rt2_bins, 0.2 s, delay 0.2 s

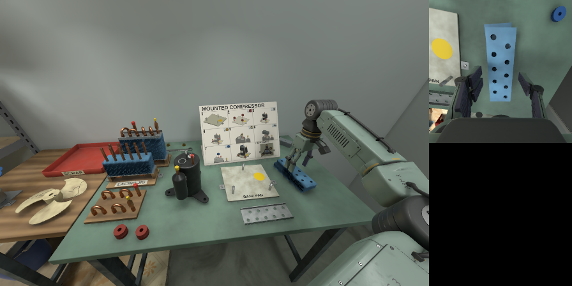R 796 -181 81, 1 0 -100, 55 -84 0, 72. Base. Head 17 33. Camera 241 26 492, 81 24 -54, 29 -96 0

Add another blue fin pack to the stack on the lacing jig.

0 128 128 123 128 128 128 146 128 128 128 128 128
